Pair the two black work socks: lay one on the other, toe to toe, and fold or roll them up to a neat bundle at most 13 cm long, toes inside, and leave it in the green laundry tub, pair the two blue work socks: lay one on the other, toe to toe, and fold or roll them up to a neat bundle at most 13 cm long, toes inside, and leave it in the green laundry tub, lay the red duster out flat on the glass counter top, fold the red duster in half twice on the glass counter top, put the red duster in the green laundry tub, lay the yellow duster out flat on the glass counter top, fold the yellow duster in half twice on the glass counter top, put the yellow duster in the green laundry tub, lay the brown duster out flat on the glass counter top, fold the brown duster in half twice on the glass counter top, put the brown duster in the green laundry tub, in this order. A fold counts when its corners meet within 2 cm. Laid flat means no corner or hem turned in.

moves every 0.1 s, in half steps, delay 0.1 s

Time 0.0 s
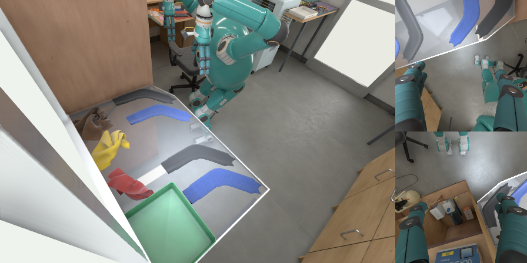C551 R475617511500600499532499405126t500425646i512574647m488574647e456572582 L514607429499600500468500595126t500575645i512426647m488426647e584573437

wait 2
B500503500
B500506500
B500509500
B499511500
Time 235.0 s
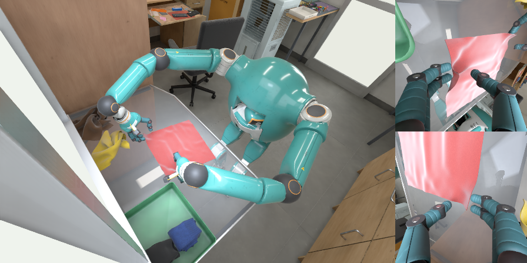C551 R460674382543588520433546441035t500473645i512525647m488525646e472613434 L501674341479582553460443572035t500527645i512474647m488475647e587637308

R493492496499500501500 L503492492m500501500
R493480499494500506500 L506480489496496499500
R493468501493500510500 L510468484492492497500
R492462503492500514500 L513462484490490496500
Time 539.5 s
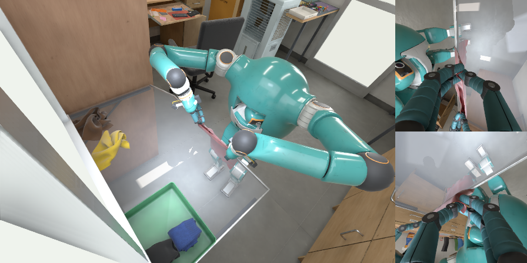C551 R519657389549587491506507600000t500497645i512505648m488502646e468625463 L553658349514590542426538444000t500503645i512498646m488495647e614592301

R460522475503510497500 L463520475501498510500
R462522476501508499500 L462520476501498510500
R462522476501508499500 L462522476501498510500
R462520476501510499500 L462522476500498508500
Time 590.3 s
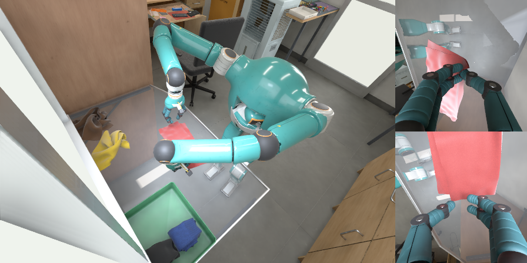C551 R492669403500600500412500453022t500480645i512519647m488519647e472600474 L506676345528590532431542442000t500506646i512495647m488497647e563612331

R501514499500502500500
R503526500
R503530500500502500500
R504528499
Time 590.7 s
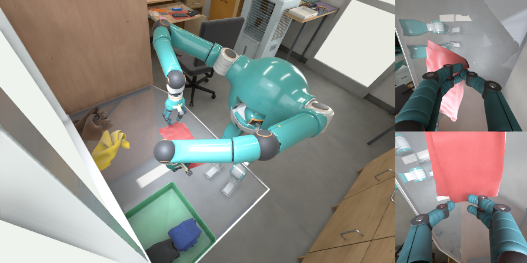C551 R492673403500600500411500455022t500480645i512519647m488519647e472602473 L506676345528591532431542442000t500506646i512495647m488497647e563612331

R503524500
R501518501
R500512500
R500510500
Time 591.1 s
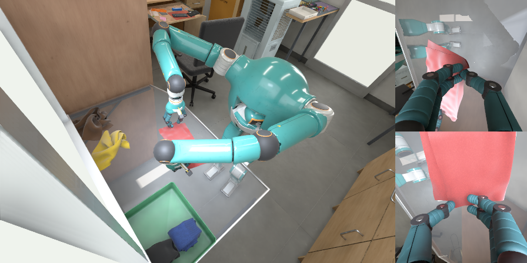C551 R492677403500600500411500455022t500480645i512519647m488519647e471603473 L506676346528591532431542442000t500506646i512495647m488497647e563612331

hold
R501506501
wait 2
Rt500504501i500496501m500495500
hold
Rt500504500i500496500m500494499
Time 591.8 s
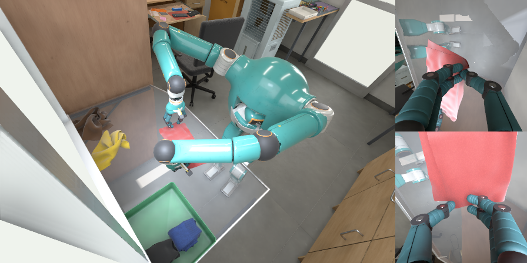C551 R492677403499600499411499455020t500481645i512518646m488518647e471603473 L506676346528591532431542442000t500506646i512495647m488497647e563612331

Rt500505500i500495500m500494500
Rt500505500i500495500m500495500
Rt500505500m500495500
Rt500504500i500496500m500495500
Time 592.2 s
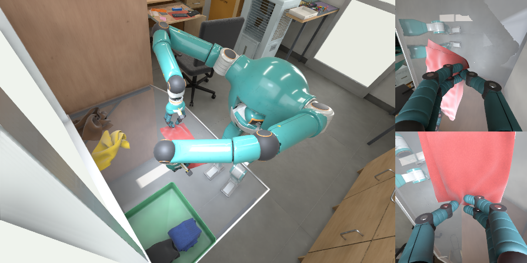C551 R493677403500600499411499455007t500488645i512512646m488511647e471603473 L506676346528591532431542442000t500506646i512495647m488497647e563612331

Rt500504501i500496501m500495500
Rt500504501m500495500
Rt500504501i500496501m500494500
Rt500506500i500495500m500494500
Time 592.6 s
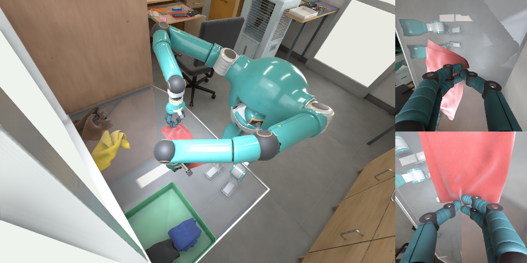C551 R493677403500600499411499455000t500493646i512508647m488505647e471603473 L506676346528591532431542442000t500506646i512495647m488497647e563612331

R499508501t500503499i500498499m500498499
Rt500512494i500490496m500492496
Rt500520489i500483492m500485492
Rt500525485i500479490m500482490
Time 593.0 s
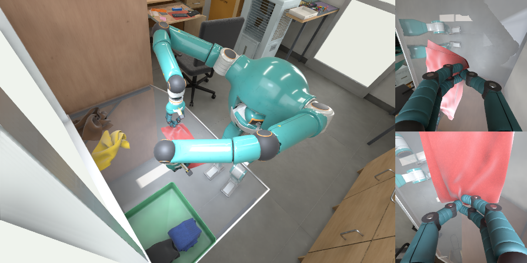C551 R493677403500600499411499455000t500494646i512508647m488501646e471603473 L506676346528591532431542442000t500506646i512495647m488497647e563612331

hold
hold
Rm500486492
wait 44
R499496501
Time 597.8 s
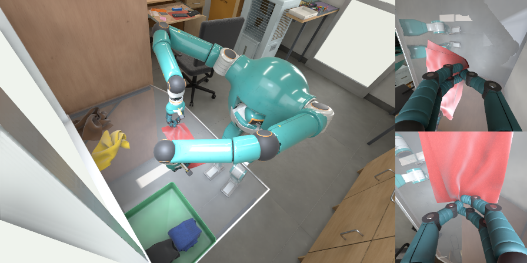C551 R493677403500600499411499455000t500496646i512507646m488498645e471603473 L506676346528591532431542442000t500506646i512495647m488497647e563612331

R499486499
R497480497
R499478496
R497476497
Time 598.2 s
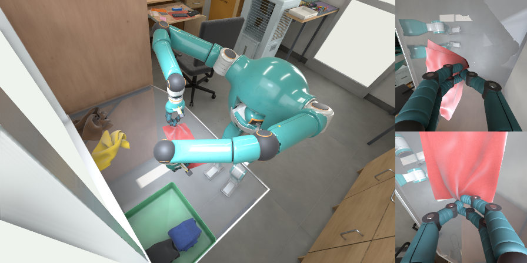C551 R492674403500600500411500455000t500496646i512507646m488498645e472603473 L506676345528591532431542442000t500506646i512495647m488497647e563612331

R497478497
R497486497
hold
hold
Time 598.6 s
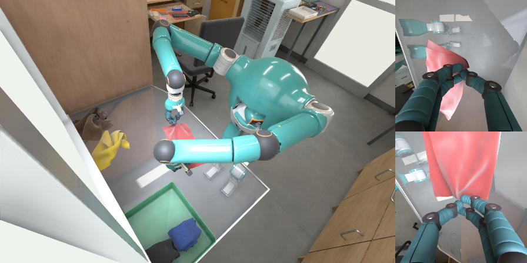C551 R492670402500600500411500455000t500496645i512507647m488498645e472601473 L506676345528591532431542442000t500506646i512495647m488497647e563612331

hold
hold
hold
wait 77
R497490497
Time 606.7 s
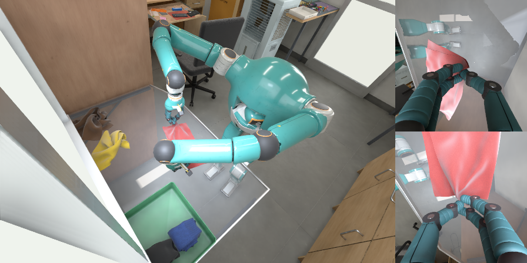C551 R492671402500600500411500455000t500497645i512507647m488498645e472601473 L506676346528591532431542442000t500506646i512495647m488497647e563612331

R493478493
R493474490
R493476490
R491476492
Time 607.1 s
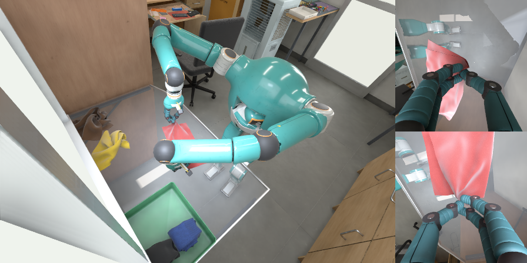C551 R491666401500600500411500455000t500497645i512507647m488498645e472600472 L506676346528591532431542442000t500506646i512495647m488497647e563612331

R490474490
R489476489e503486492
R489478489
R487478487
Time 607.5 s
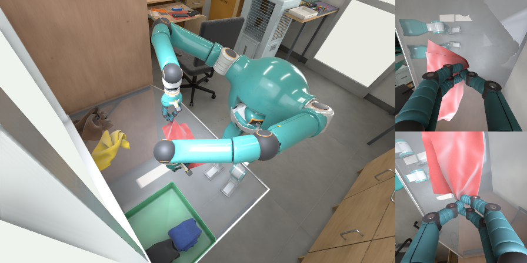C551 R488661398500600500411500455000t500497645i512507647m488498645e472598471 L506676346528591532431542442000t500506646i512495647m488497647e563612331

R487480487
R484480487
R486482489
R490484490
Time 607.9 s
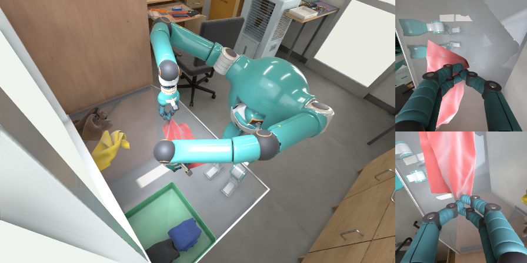C551 R485657396500600500411500455000t500497645i512507647m488498645e473597469 L506676346528590532431542442000t500506646i512495647m488497647e563612331

R493486493
R499490496
R503494497500502500500
R508498500500504500500
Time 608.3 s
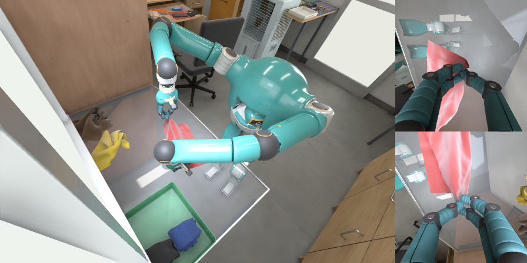C551 R484654394500600500411500455000t500497645i512506647m488498645e473596468 L506676346528591532431542442000t500506646i512495647m488497647e563612331

R514504506500506500500
R520510508500506500500
R521514510500506500500
R520518508
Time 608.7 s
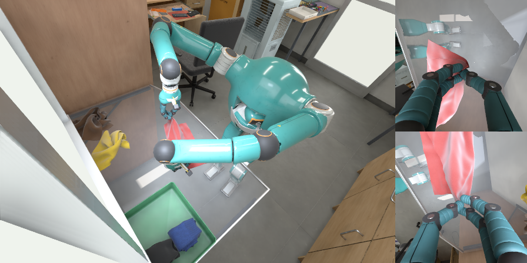C551 R488655396500600500409500458000t500497645i512506647m488498645e473596468 L506676346528591532431542442000t500506646i512495647m488497647e563612331

R520520508
R518522510
R517522508
R517522508
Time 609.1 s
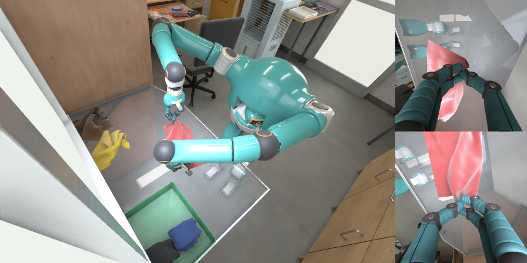C551 R492660397500600500409500459000t500497645i512507647m488498645e472597469 L506676345528591532431542442000t500506646i512495647m488497647e563612331

R517520508
R514522508
R511522506
R510524504
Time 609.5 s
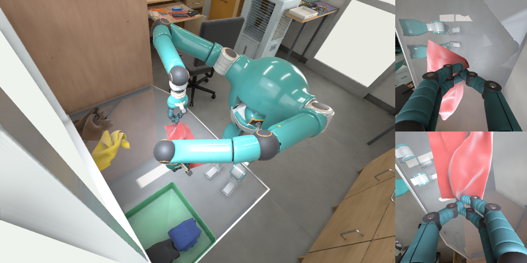C551 R495665399500600500409500459000t500497645i512507647m488498645e472599469 L506676346528591532431542442000t500506646i512495647m488497647e563612331

R511524506
R510524507
R509522506e500500500
R506512503
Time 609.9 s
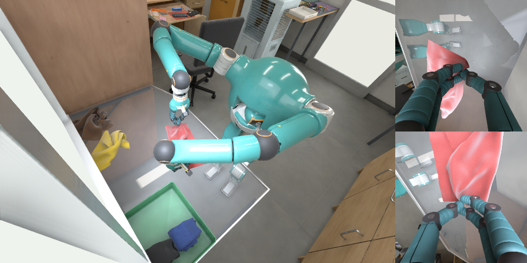C551 R498670400500600500409500459000t500497645i512507647m488498645e472600469 L506676346528591532431542442000t500506646i512495647m488497647e563612331

hold
hold
hold
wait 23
L497498497t500478487i500516491m500517490
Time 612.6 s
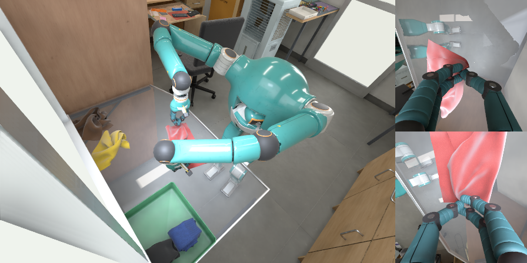C551 R498670401500600500409500459000t500497645i512507647m488498645e472600469 L506676346528591532431542442000t500506646i512495647m488497647e563612331

L494496497t500491494i500506496m500505496
Lt500507499i500492499m500491499
Lt500514500i500487500m500485500
Lt500515501i500485501m500484500
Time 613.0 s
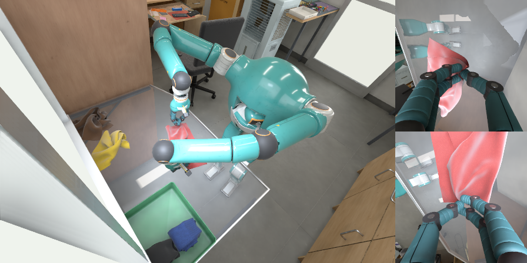C551 R498670401500600500409500459000t500497645i512507647m488498645e472600469 L505676345528590532431542442000t500509644i512492645m488493646e563612332

Lt500509501i500491501m500490501
Lt500503500m500497500
hold
L503494500497500503500
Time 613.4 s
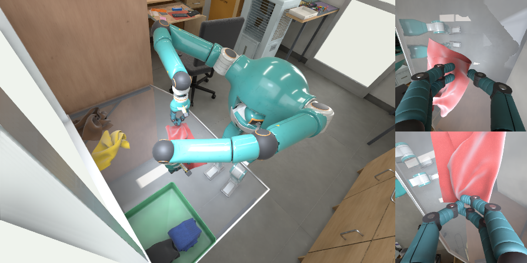C551 R498670401500600500409500459000t500497645i512507647m488498645e472600469 L505676345528590532431542442023t500521645i512481647m488481647e563612332

L504484501490502507500
L503478503484502510500
L504476504483502511500
R500502500e500498500 L511480511486504514500i500501500e528446483
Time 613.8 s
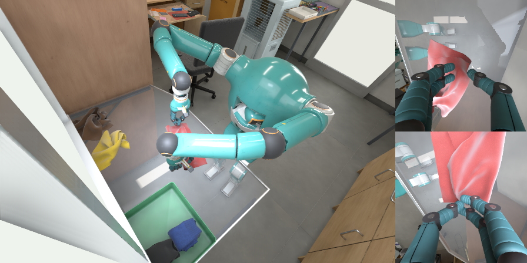C551 R498670400500600500409500459000t500497645i512507647m488498645e472600469 L506672345523594524428534439023t500521645i512480647m488481647e565607329

Re500502497 L521484521489506520500
L527488530492508523500
L530488532492508523500
L530492535492508520500
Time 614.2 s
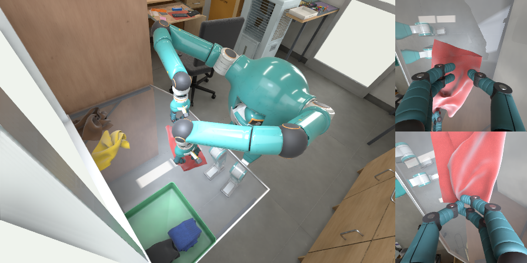C551 R498671400500600500409500459000t500497645i512507647m488498645e472600469 L510669350510598515421517441023t500521645i512481647m488481647e573595324

L528496537493506516500
L528500537492504511500
L528502537492504511500
L521502527494502509500
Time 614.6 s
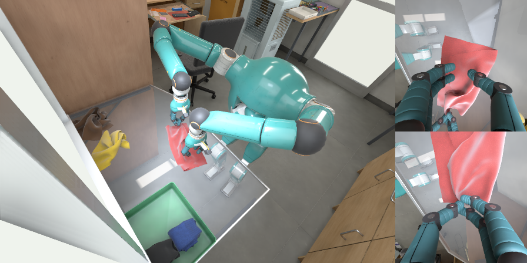C551 R498671400500600500409500459000t500497645i512507647m488498645e472600469 L515669358499600508418504443023t500521645i512481647m488481647e580587322

L510500513
hold
hold
hold
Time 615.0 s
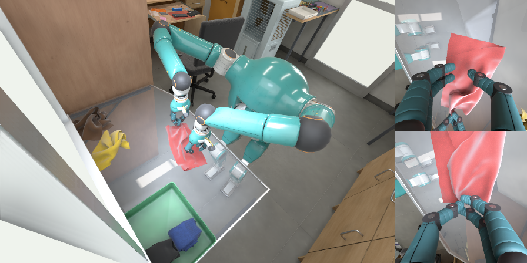C551 R498671400500600500409500459000t500497645i512507647m488498645e472600469 L517669360496600506417500444023t500521645i512481647m488481647e581585322

hold
hold
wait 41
L503508500499490499500
L507516501499480499500
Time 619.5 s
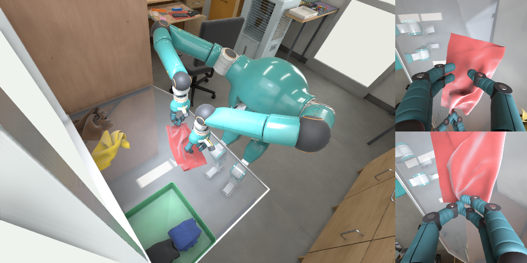C551 R498671400500600500409500459000t500497645i512507647m488498645e472600469 L518669360497600506419501442023t500521645i512481647m488481647e581585323

L508518503499476499500
L507518501499476499500
L506518503499476499500
L506518503499476499500
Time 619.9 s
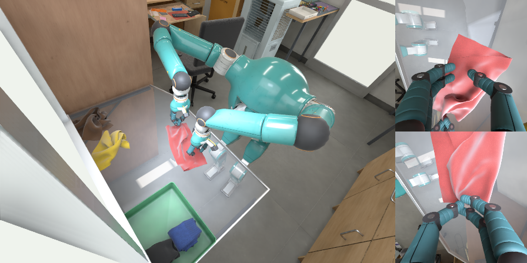C551 R498671400500600500409500459000t500497645i512507647m488498645e472600469 L519673361497600505431501428023t500521645i512481647m488481647e580584324

L504516501
L503516500500496500500
L503516500
L500514500
